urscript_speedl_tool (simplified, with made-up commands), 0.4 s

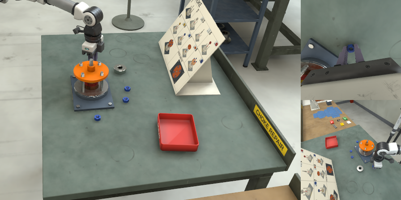R -163 876 1310, 0 100 0, 31 0 95, 21. Base. Camera 896, 6 62 78, 100 -10 0

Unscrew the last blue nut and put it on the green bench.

speedl(in_tool([0.002, -0.001, 0.015, 0.01, 0.00, 0.02]), a=5)
rq_move(171)
set_base([0.000, 0.000, 0.000])
